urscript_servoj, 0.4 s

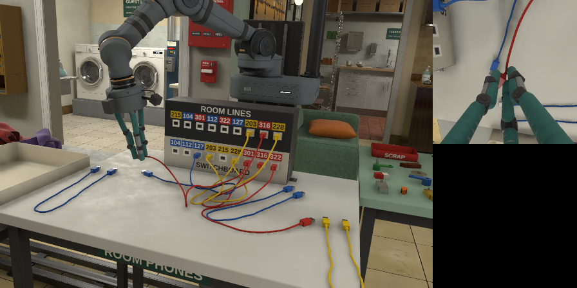R joints -2 40 59 75 -19 68 -9, 524 -234 77, -18 14 -97, 74 67 -4, 17. Torso joints 851. Base. Camera 1434 292 396, -92 -30 -26, -32 94 5
servoj([-0.0389, 0.7013, 1.0380, 1.3137, -0.3294, 1.1930, -0.1527])
rq_move(222)
set_torso([0.851])
set_base([0.000, 0.000, 0.0000])

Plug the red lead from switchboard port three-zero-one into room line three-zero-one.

servoj([0.0685, 0.6170, 1.0397, 1.3055, -0.3136, 1.4905, -0.2290])
rq_move(236)
set_base([0.000, 0.000, 0.0001])
